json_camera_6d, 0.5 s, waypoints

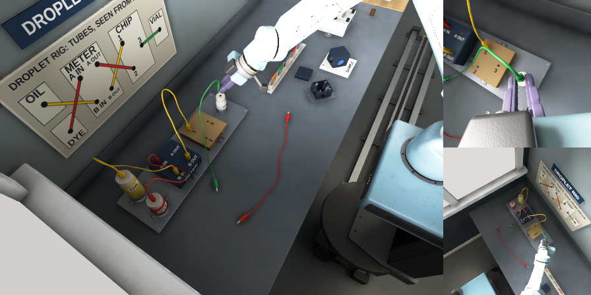R 3 -181 791, -65 45 61, -10 -85 52, 12. Camera 1545, -6 -52 -85
{"arm": {"position": [0.003, -0.181, 0.791], "rotation": [-0.756, -0.279, -0.593, -0.096, -0.848, 0.522], "gripper": 0.012}}

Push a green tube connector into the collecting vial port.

{"arm": {"position": [0.003, -0.181, 0.791], "rotation": [-0.755, -0.279, -0.593, -0.096, -0.848, 0.522], "gripper": 0.000}}
